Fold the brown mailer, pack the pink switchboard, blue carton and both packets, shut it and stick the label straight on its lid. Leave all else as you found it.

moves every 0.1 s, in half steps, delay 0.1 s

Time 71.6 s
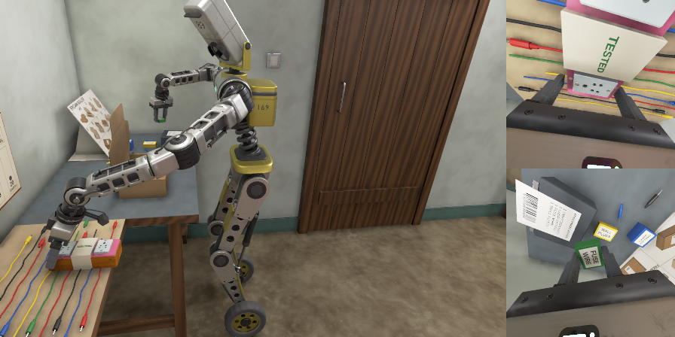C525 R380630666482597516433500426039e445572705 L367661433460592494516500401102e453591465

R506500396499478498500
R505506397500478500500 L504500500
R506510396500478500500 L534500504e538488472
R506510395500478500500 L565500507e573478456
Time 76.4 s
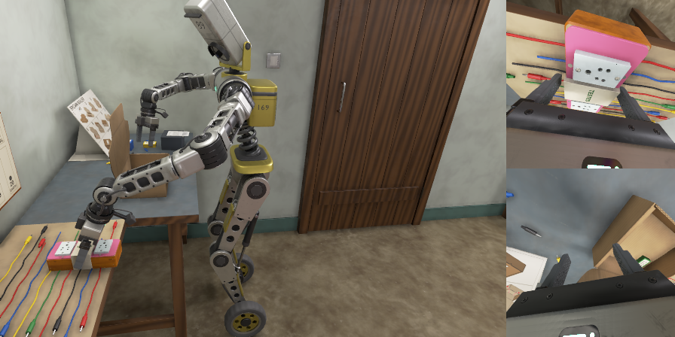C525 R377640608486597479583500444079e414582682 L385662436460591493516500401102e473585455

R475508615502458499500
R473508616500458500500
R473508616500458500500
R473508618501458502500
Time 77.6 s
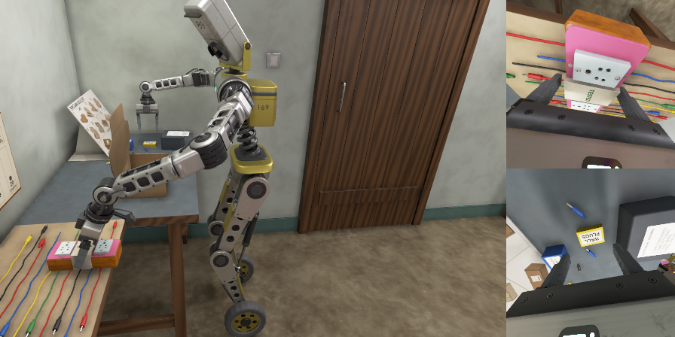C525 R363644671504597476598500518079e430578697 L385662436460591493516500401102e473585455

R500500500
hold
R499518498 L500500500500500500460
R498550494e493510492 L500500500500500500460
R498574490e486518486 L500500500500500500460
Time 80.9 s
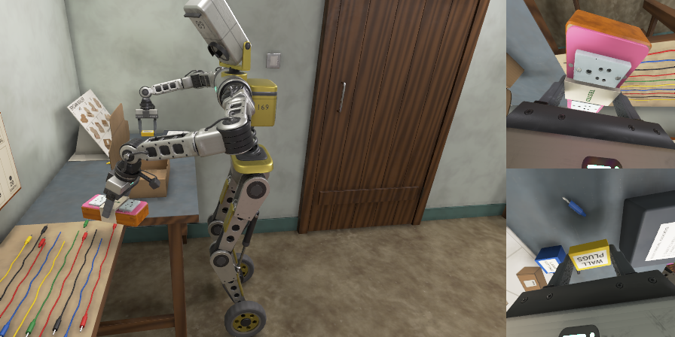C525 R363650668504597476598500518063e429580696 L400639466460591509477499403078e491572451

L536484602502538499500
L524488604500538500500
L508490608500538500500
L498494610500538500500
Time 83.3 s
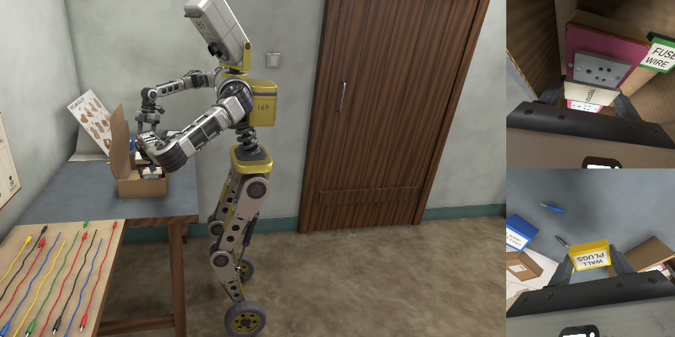C525 R373643627490597478592501460063e425580693 L399661563493591540402500483088e440601480

R522486403500540500500 L501452497
R521488401500540500500 L499410498
R519492402499542498500 L499398492497500499500
R517496401499542498500 L500406478495500498500
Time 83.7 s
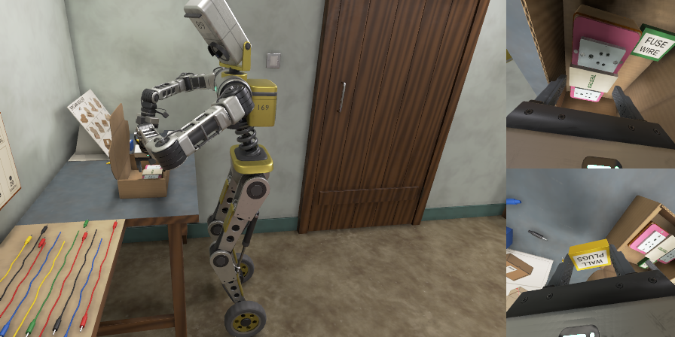C525 R378640605484597482575500434063e414583682 L399650563492591540402499482086e439597478

R514498400500542500500e448512407 L500416451488500496500
R516498399500542500500e455514397 L499424425479500495460
R515498402498542501500e464514394 L498428413476500494460
R515500402498540501500e475516392 L499430410476500492462
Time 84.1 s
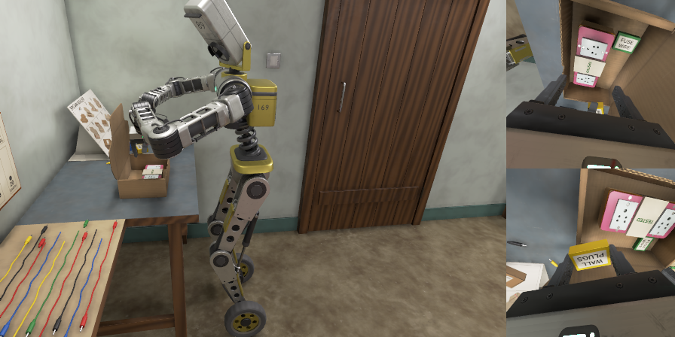C525 R382640583479597488550500414063e403587661 L399631552494595531402500482074e439586473

R511504403500540500500e484516388 L498430408474502493500
R507516409500536500500e494516393 L498428408474502495500
R488544438498524501500 L499434404474500495500
R473574470498510501500 L490442405476500494500
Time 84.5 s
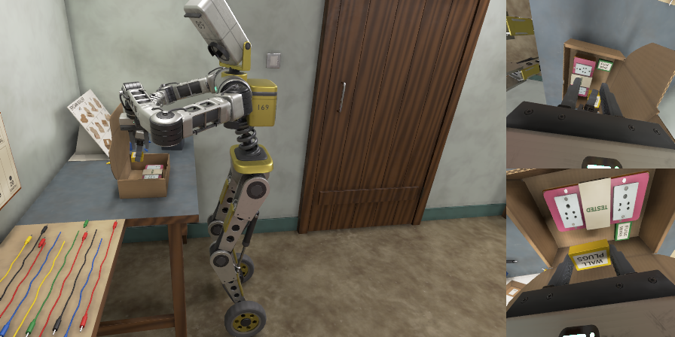C525 R384641562477597495523500403063e399590637 L398615532498599513401501483036e442574468

R477594490 L454462426483500496500
R490596497 L417484449490500497500e472480522
R497572503 L411496466
R500542504 L424496476
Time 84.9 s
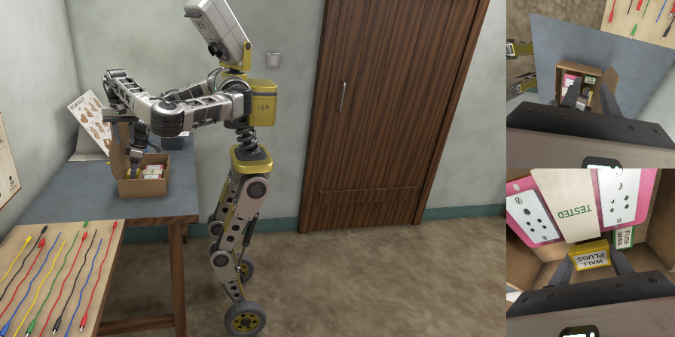C525 R380660557476597496518500402063e403598631 L389607516501600501402501483036e441568468

R499518503 L456498487
R500506500500502500510
R502500499500502500507
hold
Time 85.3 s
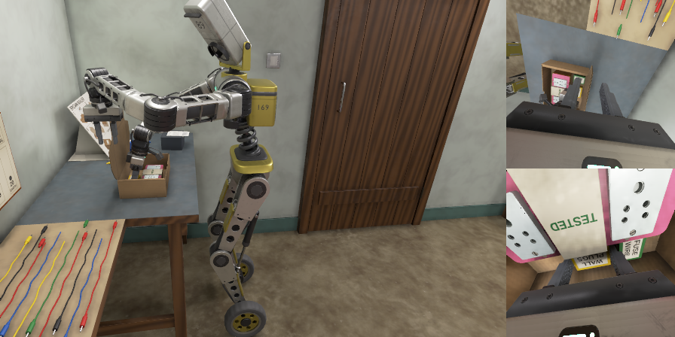C525 R380665558476597495518500402073e404601631 L379606513502600500402502483036e436567473

hold
R501492502
R510450503e486472508
R519406503
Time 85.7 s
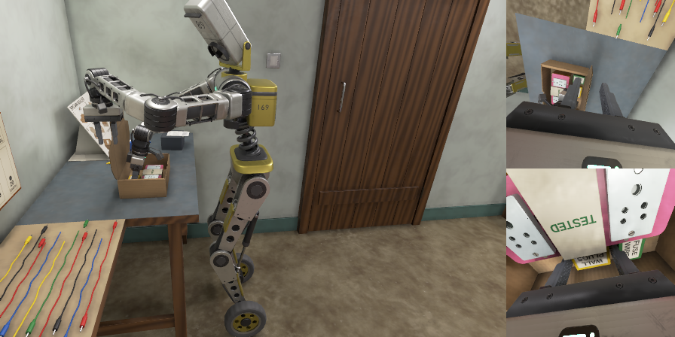C525 R380665558476597496517500402070e404601631 L379606513501600500402501483036e436567473

R521390511
R518400523
R503436561
R489472599502502499511
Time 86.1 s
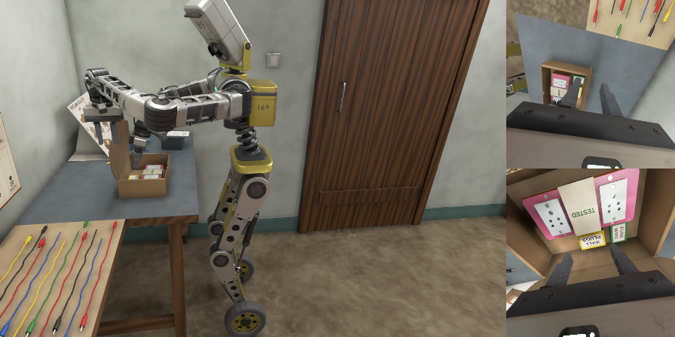C525 R384643560476597495517499402070e400592635 L379606513501600500402501483036e436567473

R484494618e514486611
R484500618500502500500
R480500619
R476502619500504500500
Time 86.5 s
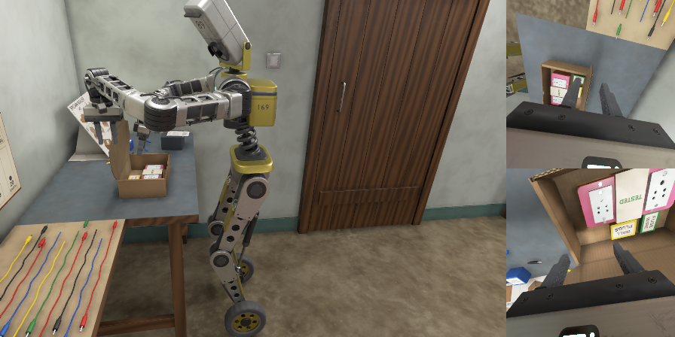C525 R381640584476597495516500401081e402589658 L379606513501600500402501483036e436567473

R467502614
R457502609
R445502606503502501500e540474564
R435502601503504501500
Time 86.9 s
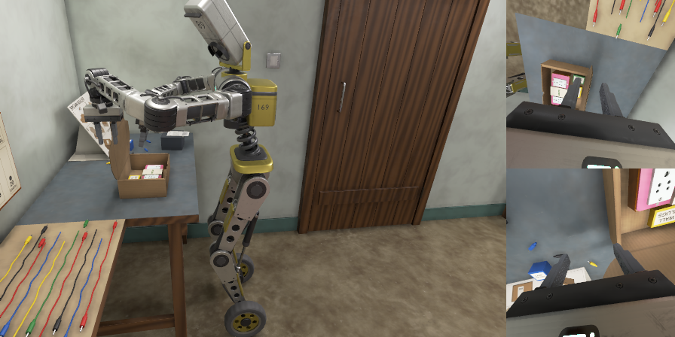C525 R374640609475597495515499401081e413585679 L379606513501600500402501483036e436567473

R429500599500504500500
R427500598
R429502599501502502500
R429502597501502502500
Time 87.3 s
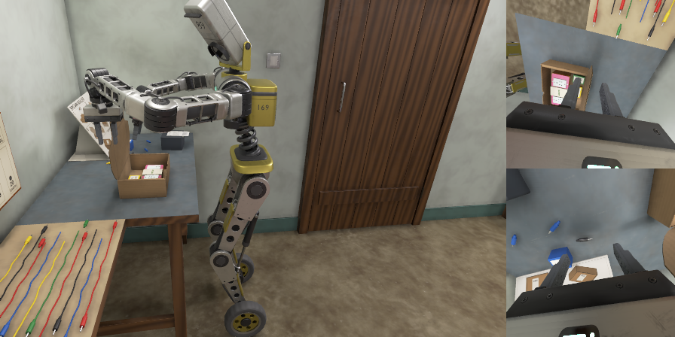C525 R359640631475597496513499401081e419582688 L379606513501600500402501483036e436567473

R430502594
R435502586501502502500
R460500552
hold
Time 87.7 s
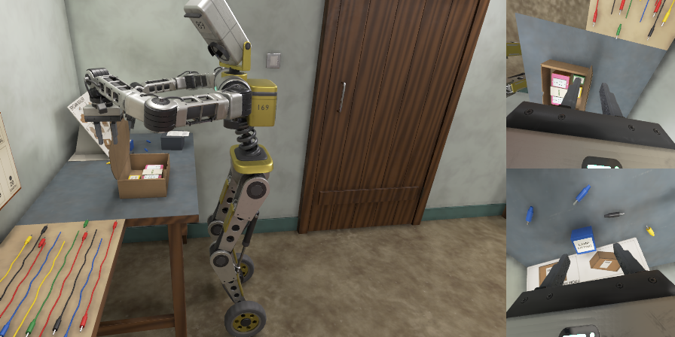C525 R344641652475597497511500401081e420581689 L379606513501600500402501483036e436567473

R500498500
hold
R500500500500502500500
hold
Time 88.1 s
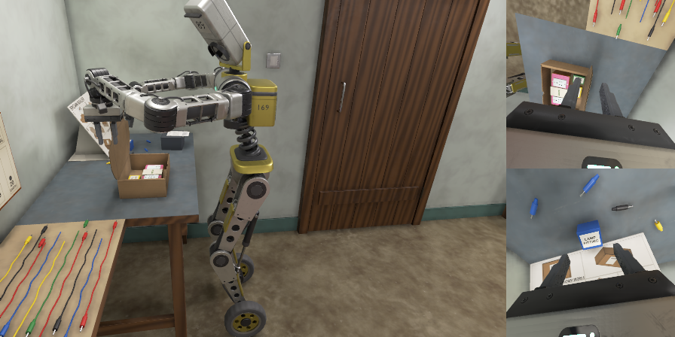C525 R342641654474597497511500401081e420581689 L379606513501600500402501483036e436567473

R497518499e497498497
R491550499
R487574499
R487580501
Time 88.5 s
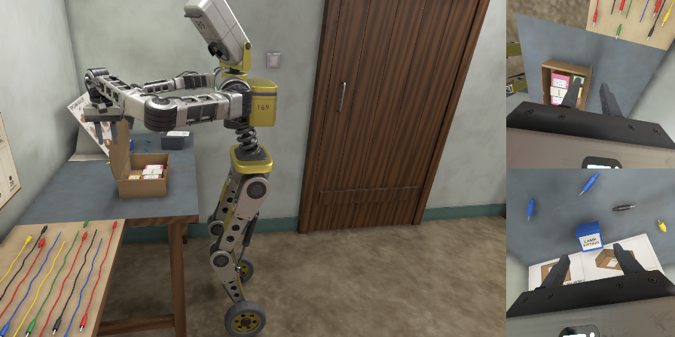C525 R341645654474597497510500401081e419582688 L379606513501600500402501483036e436567473

R487570501
R489554500
R493534498
R497514499
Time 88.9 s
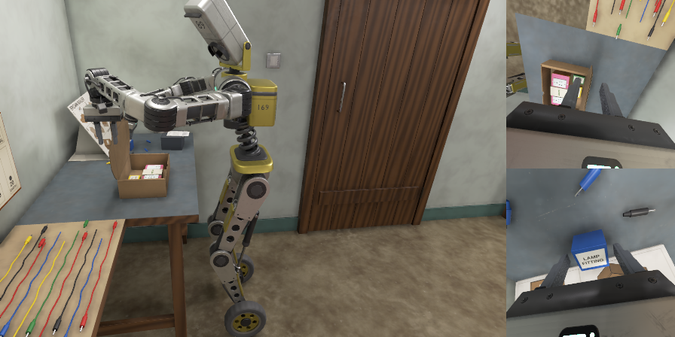C525 R339661654474597497510500401081e417588683 L379606513501600500402501483036e436567473

hold
hold
hold
R500500500500502500460
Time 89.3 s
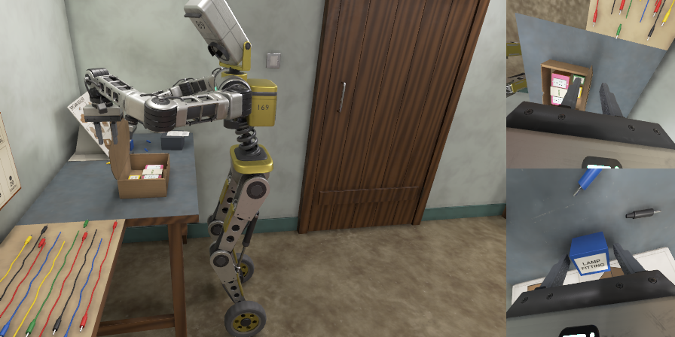C525 R338663654474597497510500401081e416589682 L379606513501600500402501483036e436567473

R500500500500502500460
R500500500500500500460
R500500500500500500490
R500494500500500500490
R500468500500500500490
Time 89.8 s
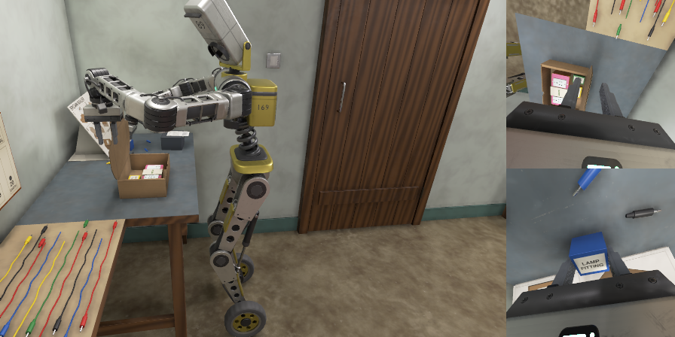C525 R338663654474597497509500400053e416589682 L379606513501600500402501483036e436567473

R500438500
R500426500
R500432500
R500458500
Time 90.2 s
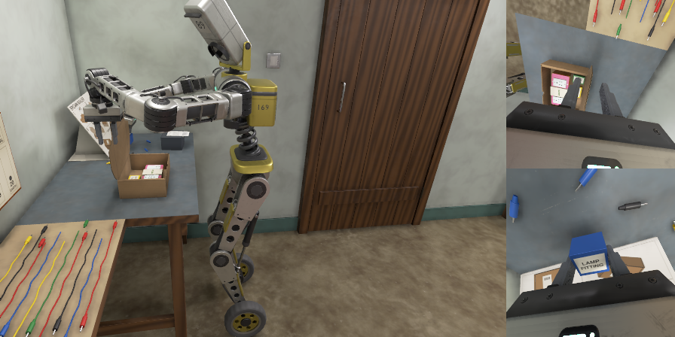C525 R338652654474596498509500400053e417585685 L379606513501600500402501483036e436567473

hold
hold
hold
R531490470500498500500e510488513
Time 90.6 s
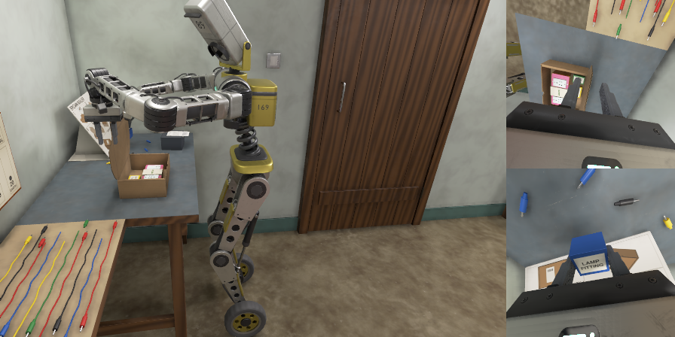C525 R338646654474597497509500400053e417583686 L379606513501600500402501483036e436567473

R565482442
R579478432500498500500
R579478432499496498500
R576478431
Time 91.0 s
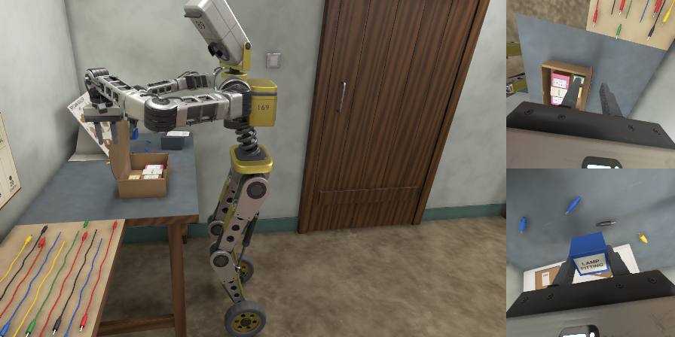C525 R352643642474596497511500401053e421581689 L379606513501600500402501483036e436567473

R576480431500498500500
R575482428500498500500
R569482423499496498500
R556486418e469504469
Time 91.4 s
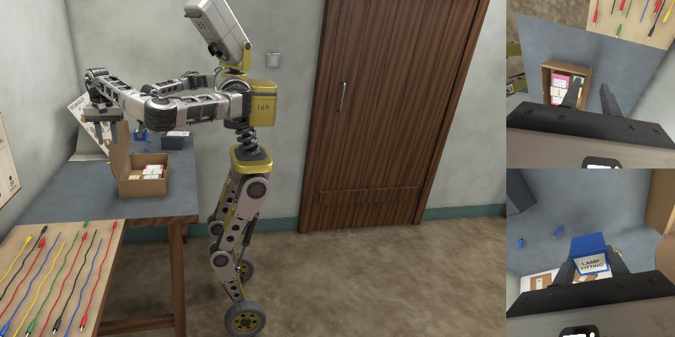C525 R368638627474596497513500401053e421581690 L379606513501600500402501483036e436567473

R546490409e456506455
R533492403500498500500
R523496401500496500500
R518498398
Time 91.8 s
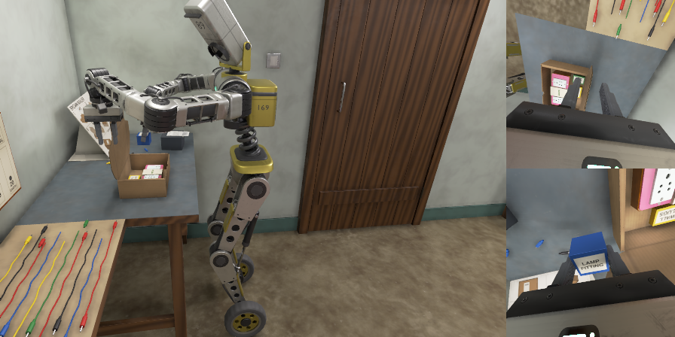C525 R377636606474597496515500401053e413583680 L379606513501600500402501483036e436567473

R515500397498496501500
R511504397
R508514405500498500500e469508409
R491544433500498500500
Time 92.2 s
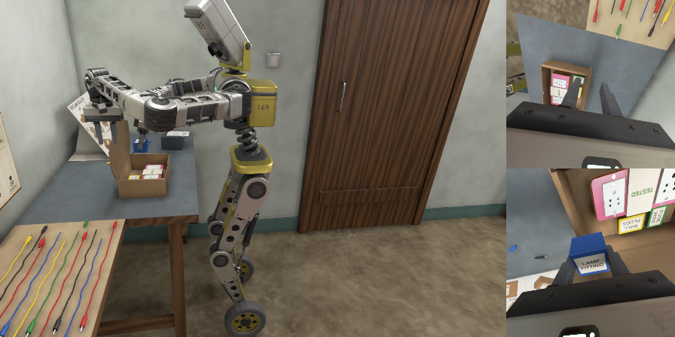C525 R381637584475597495517500401053e403587661 L379606513501600500402501483036e436567473

R474576467
R479596491
R491594499
R498570501
